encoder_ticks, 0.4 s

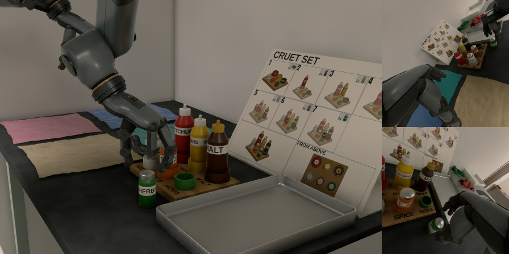R joints 71 58 -102 110 -140 79 -46, 451 -215 95, 1 1 -100, 67 -75 0, 53, tips 16 12 124, 27 82 125, 6 82 125, -13 40 66. L joints 10 65 -32 135 43 -58 24, 473 170 225, 2 0 -100, -82 58 -1, 96, tips 17 13 122, 29 -106 123, 6 -107 125, -18 -107 121. Torso joints 788. Base. Camera 107 -919 390, 51 81 -28, 85 -53 1
2857,2710,882,3305,459,2943,1521,53,16,12,124,27,82,125,6,82,125,-13,40,66,2157,2792,1682,3579,2532,1393,2326,96,17,13,122,29,-106,123,6,-107,125,-18,-107,121,788,0,0,2048

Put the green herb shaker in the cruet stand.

2817,2663,871,3243,425,2918,1537,53,16,12,124,27,81,125,6,81,125,-13,40,66,2157,2792,1682,3579,2532,1393,2326,96,17,13,122,29,-106,123,6,-107,125,-18,-107,121,788,0,0,2048
